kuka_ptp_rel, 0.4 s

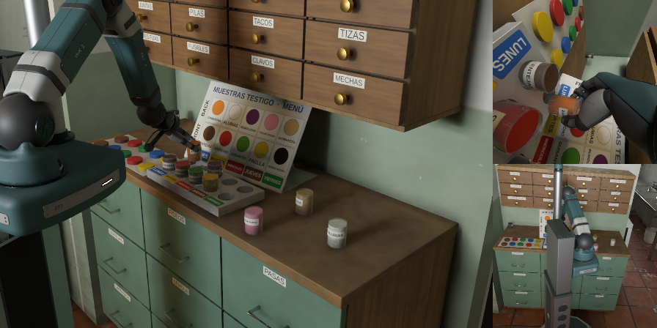R joints -95 45 112 -33 -60, 25 614 937, 47 54 -69, -75 66 0, 38, tips 15 22 124, 22 74 125, 4 74 125. Torso joints 707. Base. Camera 893 -644 1500, -44 81 -38, 88 47 0

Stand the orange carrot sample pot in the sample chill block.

PTP_REL {A1 -1.22, A2 0.53, A3 0.06, A4 -0.58, A5 -0.40}
GRIP(22.4)
